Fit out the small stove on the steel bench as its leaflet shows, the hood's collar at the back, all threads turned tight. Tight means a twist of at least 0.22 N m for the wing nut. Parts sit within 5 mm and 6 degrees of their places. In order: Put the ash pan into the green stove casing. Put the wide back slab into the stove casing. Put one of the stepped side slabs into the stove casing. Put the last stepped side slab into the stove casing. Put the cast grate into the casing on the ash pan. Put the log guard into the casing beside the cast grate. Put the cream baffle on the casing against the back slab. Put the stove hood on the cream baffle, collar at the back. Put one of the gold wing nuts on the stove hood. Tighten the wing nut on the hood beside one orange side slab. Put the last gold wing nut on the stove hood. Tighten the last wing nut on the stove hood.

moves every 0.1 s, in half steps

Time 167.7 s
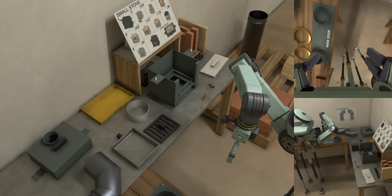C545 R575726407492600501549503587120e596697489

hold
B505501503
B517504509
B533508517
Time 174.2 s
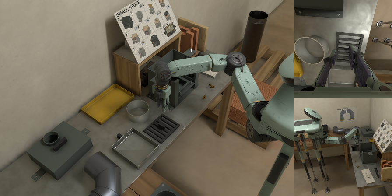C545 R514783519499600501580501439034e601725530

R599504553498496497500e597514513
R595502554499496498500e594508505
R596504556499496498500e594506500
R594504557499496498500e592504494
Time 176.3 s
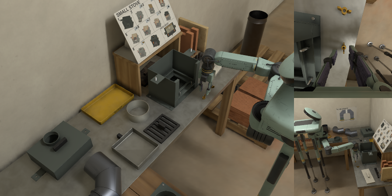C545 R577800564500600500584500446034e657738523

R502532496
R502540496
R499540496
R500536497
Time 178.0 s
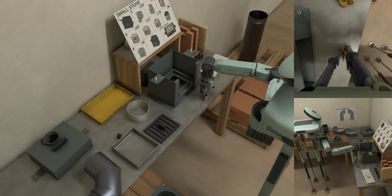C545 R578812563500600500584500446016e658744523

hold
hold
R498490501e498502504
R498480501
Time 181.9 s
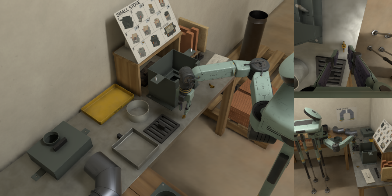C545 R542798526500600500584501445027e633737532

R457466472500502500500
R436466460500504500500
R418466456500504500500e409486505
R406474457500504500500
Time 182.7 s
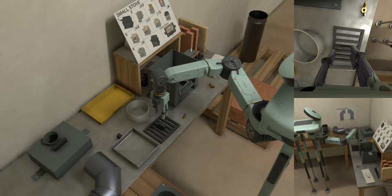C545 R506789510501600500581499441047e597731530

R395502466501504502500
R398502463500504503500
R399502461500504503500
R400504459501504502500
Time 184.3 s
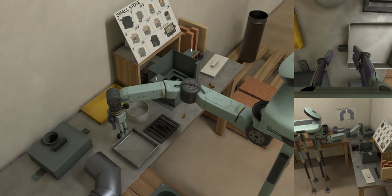C545 R454798490500600501576500435058e544737497

R500522500
R499536498
R500542497497500500500
R500544497
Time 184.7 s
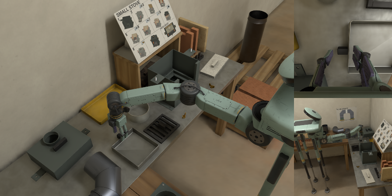C545 R454805489500600499576500435058e544741498

R500538500
R500530500
R500524500
R500514500
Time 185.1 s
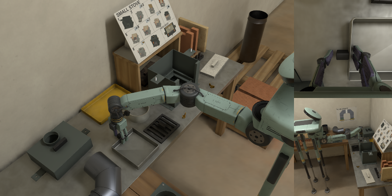C545 R454811489500600499576499435058e544744498

hold
hold
R501498502500500500468
hold
R500500500
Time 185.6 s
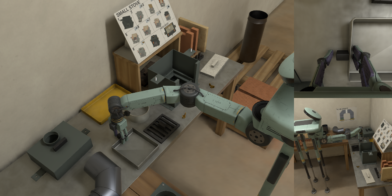C545 R454811490500600499576500435054e544744498

hold
hold
hold
hold
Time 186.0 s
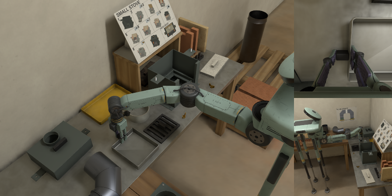C545 R454812489500600499576499435036e544744498

hold
hold
hold
hold
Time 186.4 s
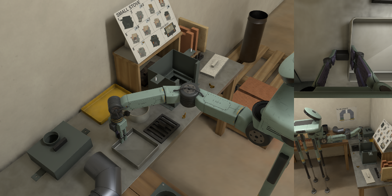C545 R454812490500600499576499435035e544744498

hold
R500486500
R500470503
R500442503
R502420503499498498500
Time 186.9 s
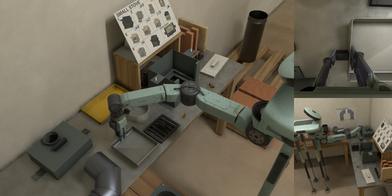C545 R454806490499600500576501435035e544741498

R509416506499490498500
R519422509498480497500
R528432511498470497500
R537428513499464498500
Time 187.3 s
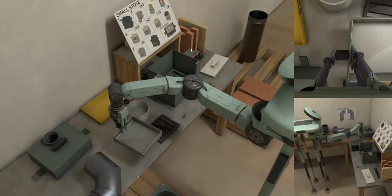C545 R457790492499600500584501446035e547733501

R550434513499462498500e537472537
R557438513498462497500e544478539
R564448512498462497500
R570454510498462497500
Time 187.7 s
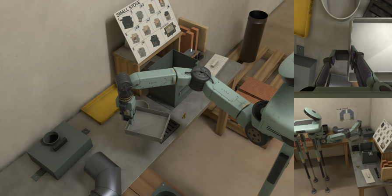C545 R468778494499600500596501472035e557728510

R577460510498460497500
R583466508499462496500
R588474507499462496500
R595478507499460496500
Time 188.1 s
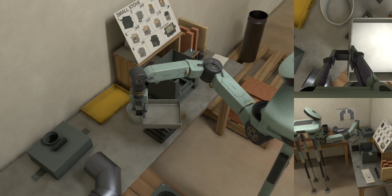C545 R485771496498600501600502501035e572724520

R600484508498462494500
R602488507498462494500
R602492507499462496500e590482528
R600494508499462496500e590478521
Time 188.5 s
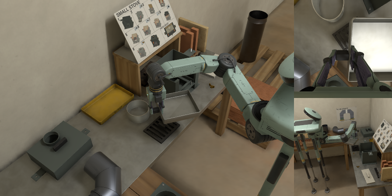C545 R506768497498600500596501529035e591723527

R599496509499460496500
R594498510499460496500
R591498512499462496500e580504511
R587500513501462494500e584484503
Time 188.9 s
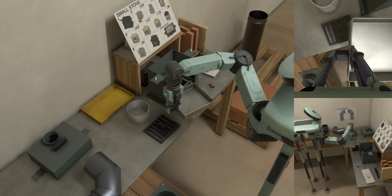C545 R526768499498600500583501555035e610723531

R585502514501462494500e583488498
R581502515499462496500e579508499
R577504517499462496500e576510496
R577504517502462496500e582492487
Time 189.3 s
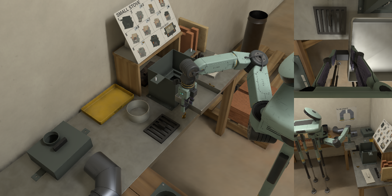C545 R543769503499600499564501577035e628724530

R576504519502462496500e580494483
R573504521502462496500e578510485
R570508520500462497500e577498476
R570510520502462499500e577496470
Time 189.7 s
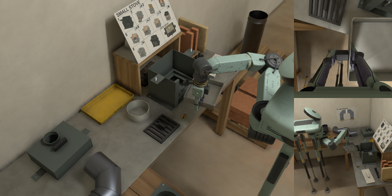C545 R559771507500600499539501592035e646725526

R568508522503462498500e576498469
R567510523503462498500e570494463
R563512525503462498500e565502464
R561514525503462498500e562520469
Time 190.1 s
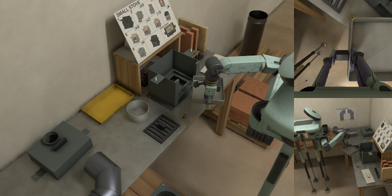C545 R573773511500600499511501599035e662726519

R557518523503462498500e555522470
R553522525503462498500e554502462
R549524526502462499500e550504463
R547526527503462500500
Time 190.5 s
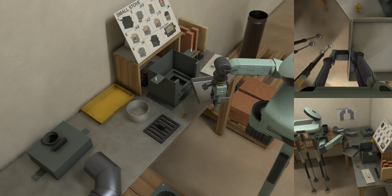C545 R584778516500600499483501599035e673730512

R542532526504462499500
R536536528504462499500
R530544527502462499500
R524550529503462500500
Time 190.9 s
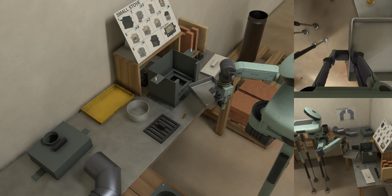C545 R592787522501600499455502590035e679739507

R517554530504462499500
R511560532503462500500
R503566530503464500500
R496564528504468502500
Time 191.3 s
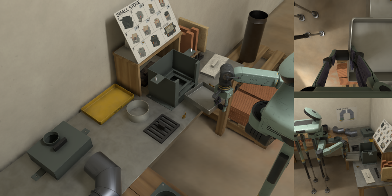C545 R595800529502600499433502574035e680747506

R493550520504476502500
R494532512502486503500
R496512505502494503500
hold
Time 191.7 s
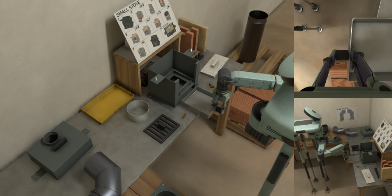C545 R593808532502600499424502565035e679750507

hold
R500498500504500502500
hold
R500498500502500503500
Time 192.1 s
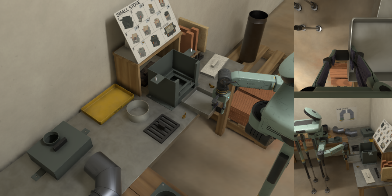C545 R593808532502600501424501565035e679750507

R498496501
R489498508502500506500
R480500517
R466500528
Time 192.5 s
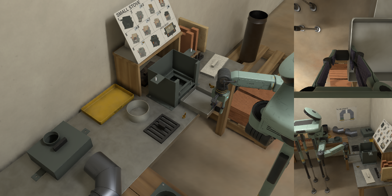C545 R592808533500600500424500565035e678751508

R453500537502502503500
R443500547
R434500556504500505500
R431500558e429506545
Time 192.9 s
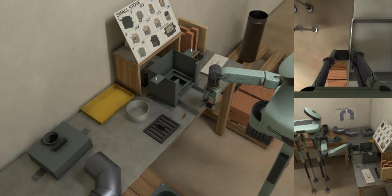C545 R580809543499600500424499565035e667751517

R433498557e433506540
R438498554
R442498550
R454500539
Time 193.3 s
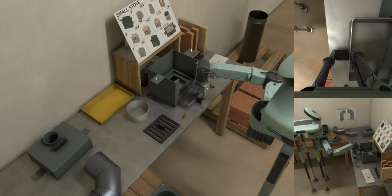C545 R567810554499600500424499565035e653751525

R464500532
R473500525
R479500518
R487500510
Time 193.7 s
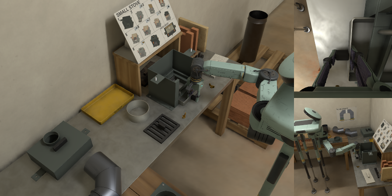C545 R561810560499600501424499565035e646751528

hold
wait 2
R500496500
hold
R503494500
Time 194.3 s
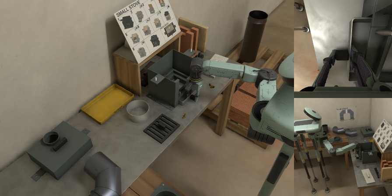C545 R560810560499600501424498565035e646751528

hold
R500496500
hold
hold
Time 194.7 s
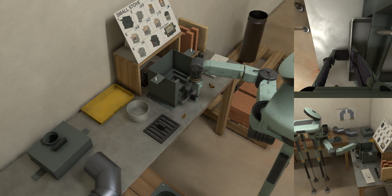C545 R560810560499600501424498565035e646751528

R500500500500500500510
R500500500500500500509
hold
hold
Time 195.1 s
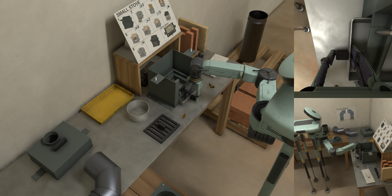C545 R560810560499600501424499565044e645751528

R500498500
R500488500
R500474500
R502458499
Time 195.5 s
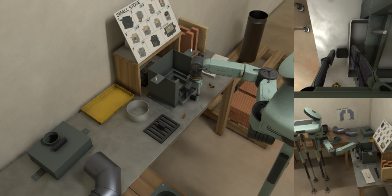C545 R560807560499600501424498565044e646749528

R505452496500500500476
R514460489
R525482479
R537496473
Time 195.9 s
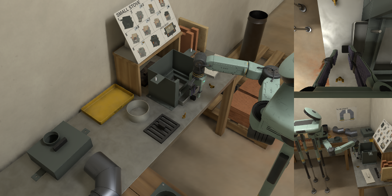C545 R564800557498600501424498565027e649746527

R541504467e541510482
R533518473
R516530485
R503534498
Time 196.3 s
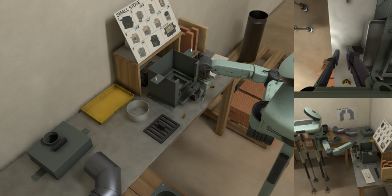C545 R569804553498600501424498565020e656748524

R494530505
R484516515
R474506522
R471500524
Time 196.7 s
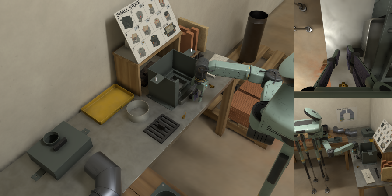C545 R566807556499600501424498565020e653750526

R472500523
R477500522
R480500517
R487500510
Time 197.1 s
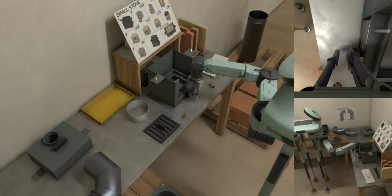C545 R561807560499600501424499565020e647749528

hold
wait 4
R500502500
hold
hold
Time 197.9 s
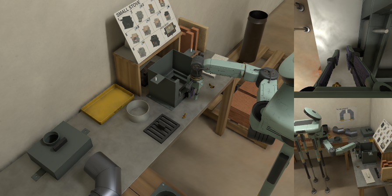C545 R561807560499600501424498565020e646749528

hold
R510496493
R516490485
R521476482
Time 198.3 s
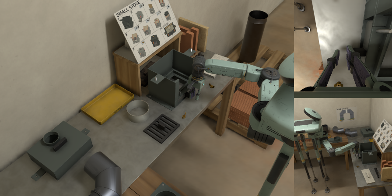C545 R563806558498600501424498565020e648749527

R521460482
R519442486500502500500
R517430490497504500500e514474495
R514428502496512501500
